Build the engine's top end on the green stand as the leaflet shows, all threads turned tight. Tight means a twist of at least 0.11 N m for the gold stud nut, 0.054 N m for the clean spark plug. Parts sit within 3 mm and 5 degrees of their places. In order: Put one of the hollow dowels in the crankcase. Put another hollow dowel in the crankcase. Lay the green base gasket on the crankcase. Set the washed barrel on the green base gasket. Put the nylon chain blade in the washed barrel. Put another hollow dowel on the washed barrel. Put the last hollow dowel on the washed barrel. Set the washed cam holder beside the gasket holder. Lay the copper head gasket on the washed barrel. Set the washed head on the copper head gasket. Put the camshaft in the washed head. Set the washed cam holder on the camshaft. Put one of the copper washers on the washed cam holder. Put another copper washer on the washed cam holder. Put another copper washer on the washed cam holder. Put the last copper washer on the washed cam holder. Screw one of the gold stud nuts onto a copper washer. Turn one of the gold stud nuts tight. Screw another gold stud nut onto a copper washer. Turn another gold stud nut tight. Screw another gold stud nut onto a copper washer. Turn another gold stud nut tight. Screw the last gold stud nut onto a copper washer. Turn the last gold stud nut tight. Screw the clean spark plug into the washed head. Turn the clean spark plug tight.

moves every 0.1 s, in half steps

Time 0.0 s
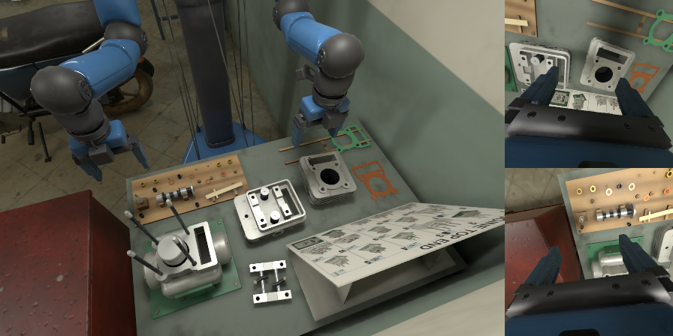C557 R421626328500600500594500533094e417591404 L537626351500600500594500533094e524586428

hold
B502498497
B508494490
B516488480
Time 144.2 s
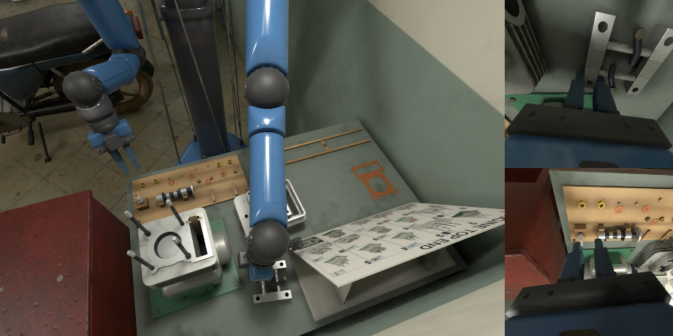C557 R414649343522591464586500551021e397624439 L497676282487599498512500401019e505594360

L500470500
L500458500
R501500503 L499452502497504497500
L498448504496506490500
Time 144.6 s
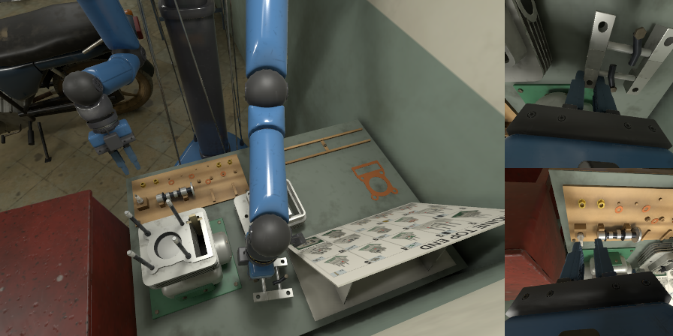C557 R414649343522591464586500552021e397624439 L497668282488599498511499401019e505597363

L499444508494508483500
L501430520490506477500
L502416533488500471500
L509416547488488471500
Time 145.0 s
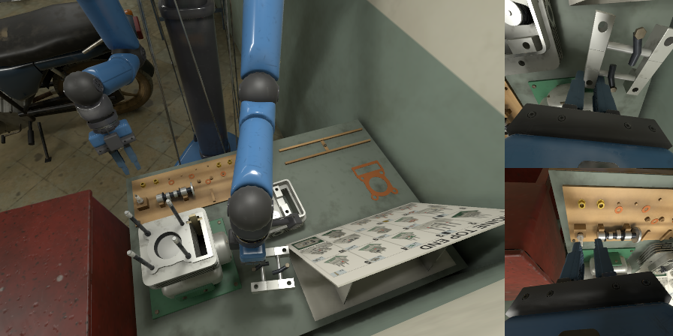C557 R414649343522591464586500552021e397624439 L497655286501600492506492401019e500605371

L515426554489478478500
L522446552491472485500
L529468546494468489500
L534486540496464494500
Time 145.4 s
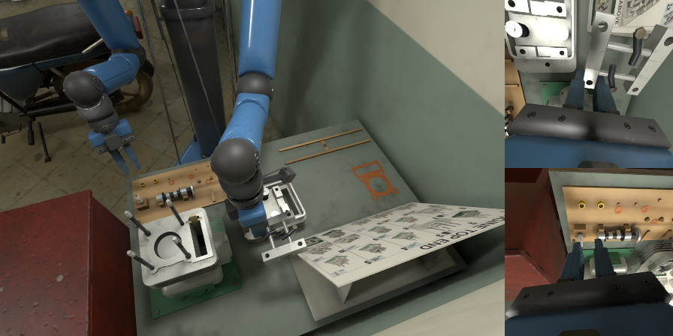C557 R414649343522591464586500552021e397624439 L501640298519597486525482405019e499612380

L537500532496464498500
L542510530497464501500
L544516531498464504500
L546522530500464506500
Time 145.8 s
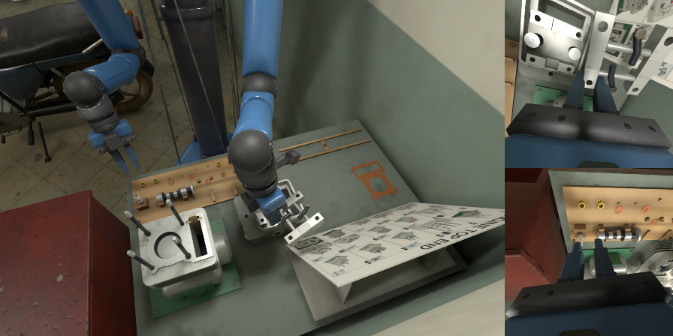C557 R414649343522591464586500552021e397624439 L510642305522597490550480416019e502615385

L550526531500466506500
L553528534500466506500
L554528537501466509500
L555528540501466509500
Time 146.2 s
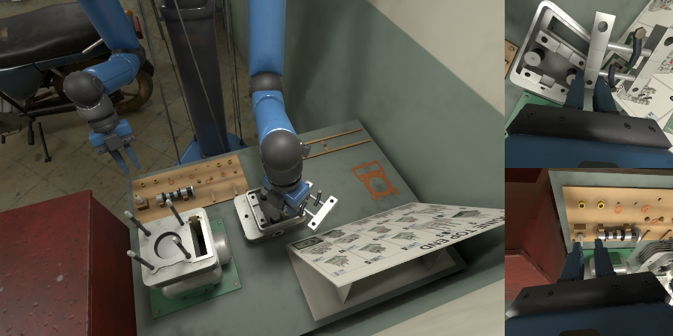C557 R414649343522591464586500552021e397624439 L522649313517598496572485432019e507618391

L555528544501466509500
L557526551501466509500
L558526558500466511500
L559524563500466511500
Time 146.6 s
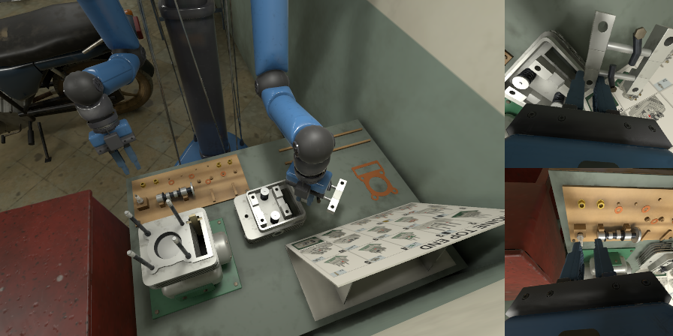C557 R414649343522591464586500552021e397624439 L533654322510599499587490451019e512621399

L558520569498466510500
L558516575498466510500
L556514581496466509500
L552510584495468507500
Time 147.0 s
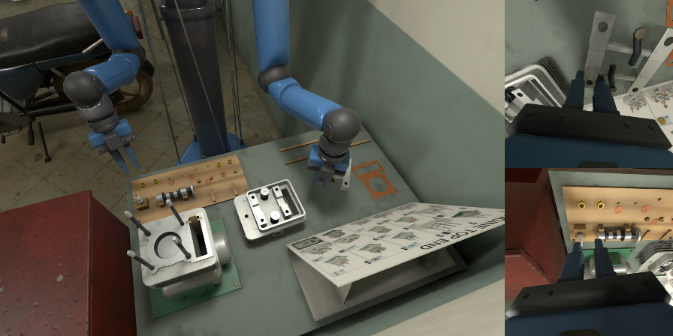C557 R414649343522591464586500552021e397624439 L545659338501600498597498476019e514625411

L552508586495468507500
L553506588496468505500
L553506588495468502500
L556506585494468500500
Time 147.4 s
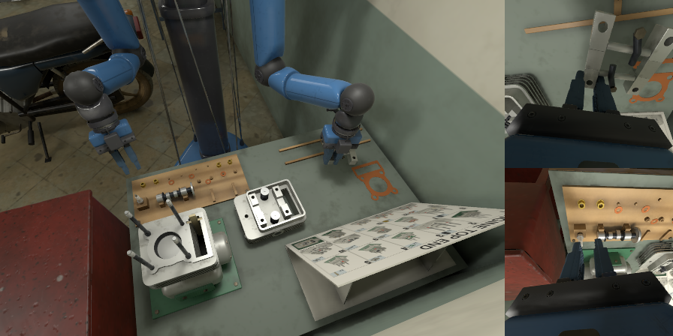C557 R414649343522591464586500552021e397624439 L558661360497600492600503504019e511627423

L557510582493470497500
L561516574493472495500
L561520563497474492500
L548524546499480493500
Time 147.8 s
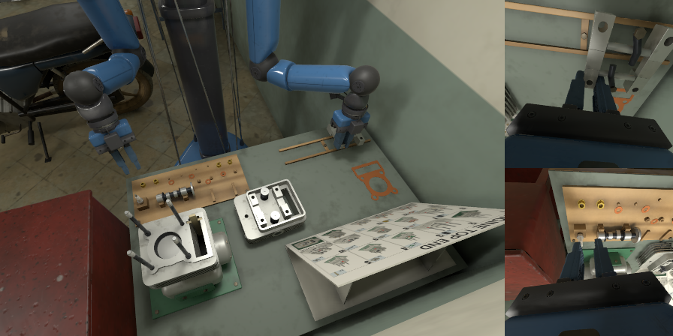C557 R414649343522591464586500552021e397624439 L571665377502599487597502526019e507627429

L531526525500488496500
L515530510
L505534504
L500526500
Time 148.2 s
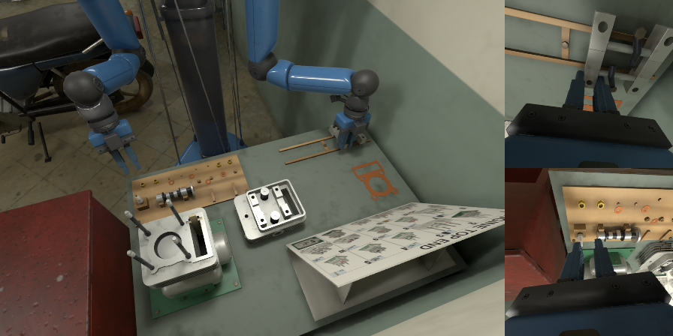C557 R414649343522591464586500551021e397624439 L576672381504599486595500531019e506627430

L498514499501500498500
L500506500
hold
hold
L500500500500500500510
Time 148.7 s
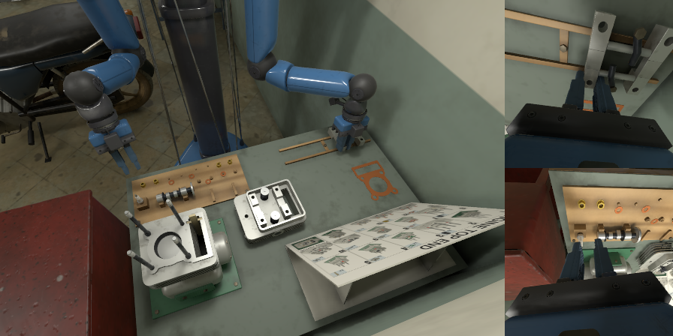C557 R414649343522591464586500551021e397624439 L575674381505599487595500531019e505627430

L500500500500500500508
hold
hold
hold
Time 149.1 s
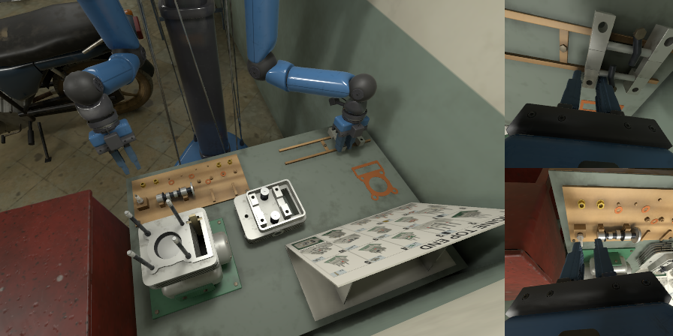C557 R414649343522591464586500551021e397624439 L575674381505599487595500531027e505627430

hold
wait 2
L500486500500500500540
L500472500500500500540
L500462500500500500540
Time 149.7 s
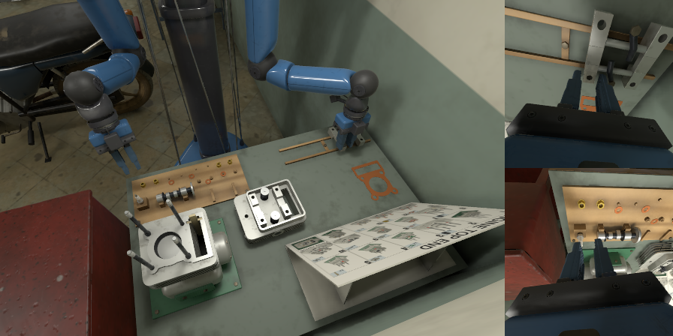C557 R414649343522591464586500551021e397624439 L575670381505599487595500531027e506627430

L499458502500500500540
L503464508500500500540
L510474519499500502540
L516488539499500502540
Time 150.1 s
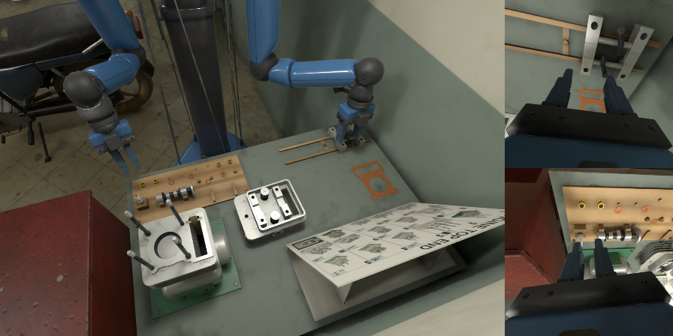C557 R414649343522591464586500551021e397624439 L576663383504599486595500531052e507627429

L523500555500500500540
L521504550503500499527
L514504534
L507502516
